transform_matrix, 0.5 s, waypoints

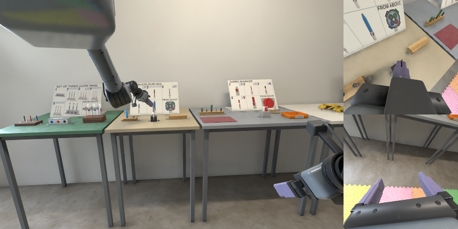R 444 -307 83, 42 64 -65, 91 -29 30, 94. L 444 648 129, 71 25 -65, 33 -94 0, 2. Base. Camera 12 -477 340, 46 86 -24, 88 -47 -2
right matrix: 0.000 0.907 0.421 0.444 0.713 -0.295 0.636 -0.307 0.701 0.300 -0.646 0.083; gripper: 0.094
left matrix: 0.617 0.332 0.714 0.444 0.213 -0.943 0.254 0.648 0.758 -0.005 -0.652 0.129; gripper: 0.002
base: 0.000 0.000 0.000

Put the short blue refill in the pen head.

left matrix: 0.616 0.332 0.714 0.444 0.213 -0.943 0.255 0.648 0.758 -0.005 -0.652 0.121; gripper: 0.000
